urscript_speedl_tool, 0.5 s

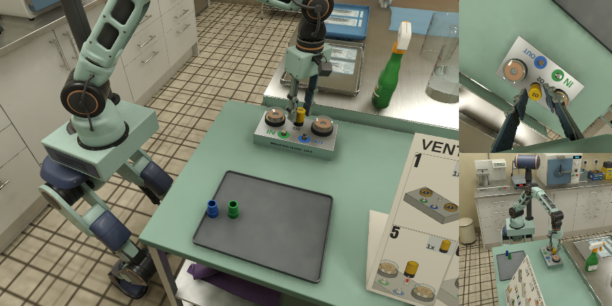R 179 507 693, 0 100 -1, -86 0 -51, 40. Base. Camera 1452, -2 69 72, 100 3 0

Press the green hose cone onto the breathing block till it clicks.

speedl(in_tool([0.008, 0.017, -0.097, 0.00, 0.00, -0.05]), a=5)
rq_move(180)
set_base([0.000, 0.000, 0.000])
